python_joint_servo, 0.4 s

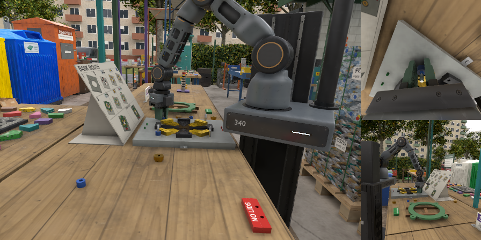R joints 89 44 109 0 27 15, 65 -431 44, 0 -1 -100, -97 25 -1, 19. Torso joints 589. Base. Camera 884 152 302, -83 -49 -26, -52 85 3
arm.servo_j([1.560, 0.762, 1.903, 0.003, 0.463, 0.263])
arm.gripper.move(0.019)
torso.move(0.589)
base.move(0.000, 0.000, 0.000)

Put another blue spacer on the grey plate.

arm.servo_j([1.560, 0.784, 1.895, 0.003, 0.450, 0.263])
arm.gripper.move(0.010)
